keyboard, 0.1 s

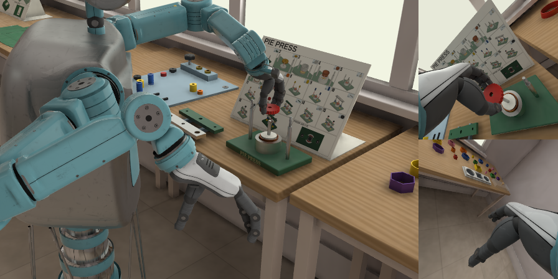R 16 488 668, 0 100 0, 99 0 -15, 96, tips 15 -12 123, 21 106 124, 4 106 125. L 182 551 1337, 1 100 2, -61 2 -79, 48, tips 15 -13 124, 24 -75 125, 6 -76 125. Base. Camera 710, 1 44 90, 100 -1 0

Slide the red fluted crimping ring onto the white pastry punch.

L> f1 s1 x15
